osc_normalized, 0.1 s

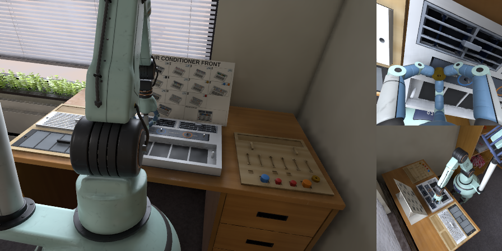R 370 59 47, -1 0 -100, -17 -99 0, 22, tips 0 -20 132, 16 9 132, -16 9 132. Base. Camera -364 -177 562, 84 7 -54, 13 -99 7

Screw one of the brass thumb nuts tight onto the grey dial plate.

[-0.002, -0.002, -0.001, -0.007, 0.010, -0.313, 0.90, 0.000, 0.000, 0.000, 0.000, 0.000, 0.000, 0.000, 0.000, 0.000, 0.000, 0.000, 0.000]
